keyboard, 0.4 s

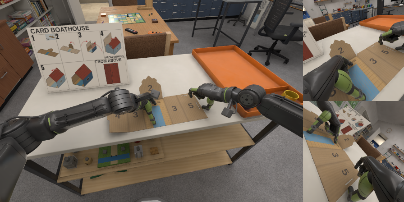R 208 465 434, -20 94 28, -68 -34 65, 38, tips 12 10 113, 15 83 114, 6 44 74, -10 40 66, -21 39 60. L 10 468 381, 43 90 -1, -5 1 -100, 67, tips 17 11 123, 15 -99 126, 6 -43 73, -10 -40 65, -21 -39 58. Base. Head -2 46. Camera 480, 0 73 69, 100 0 0

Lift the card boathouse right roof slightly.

R> a3 r19 s1 x1 thumb 3 1 0 L> x15 thumb 0 -1 0 index 0 1 0 middle 0 0 -1
